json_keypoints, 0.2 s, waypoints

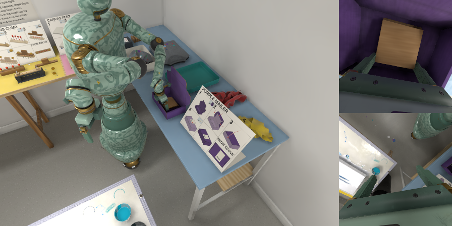R 224 -579 402, 0 0 -100, 0 100 0, 110. L 408 -58 33, 16 12 -98, 60 -80 0, 100. Base. Camera 595 -1015 1058, -10 65 -76, 99 15 0
{"right": {"points": [224.7, -579.3, 522.1, 224.5, -644.1, 402.0, 224.5, -514.1, 402.2]}, "left": {"points": [389.1, -72.8, 150.5, 443.7, -106.2, 32.7, 371.8, -10.7, 33.0]}, "base": [0.0, 0.0, 0.000]}

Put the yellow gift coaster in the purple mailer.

{"right": {"points": [224.8, -579.4, 522.1, 224.6, -644.2, 402.0, 224.5, -514.2, 402.2]}, "left": {"points": [391.8, -72.6, 146.7, 442.7, -106.3, 28.0, 372.5, -13.0, 28.9]}, "base": [0.2, 0.0, -0.001]}
